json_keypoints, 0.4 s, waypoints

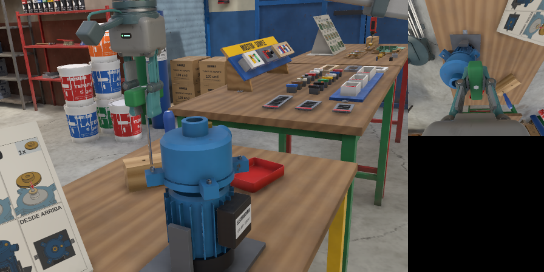R 874 224 312, 1 -2 -100, 100 4 1, 20. Base. Camera 490 680 451, 50 -81 -31, -86 -51 -5
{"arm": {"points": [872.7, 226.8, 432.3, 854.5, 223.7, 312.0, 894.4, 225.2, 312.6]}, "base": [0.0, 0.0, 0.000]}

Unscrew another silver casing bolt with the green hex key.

{"arm": {"points": [878.3, 226.5, 430.3, 868.6, 236.6, 310.1, 885.8, 210.9, 310.5]}, "base": [0.0, -0.1, 0.000]}
